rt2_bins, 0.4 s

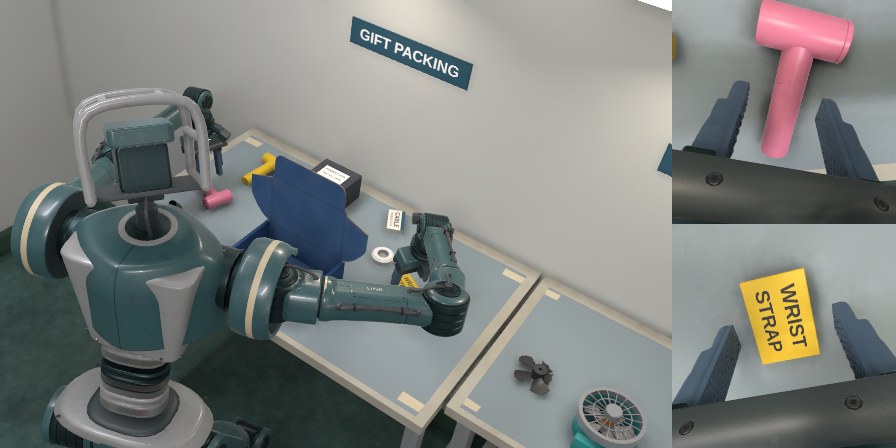R 460 -435 38, 18 15 -97, 63 -78 0, 71. L 622 152 64, -12 -18 -98, -81 59 -1, 52. Base. Camera -875 -527 1312, 74 16 -65, 28 -96 9

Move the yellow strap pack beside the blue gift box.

0 130 131 113 128 128 128 93 128 128 128 128 128 128 135 128 128 128
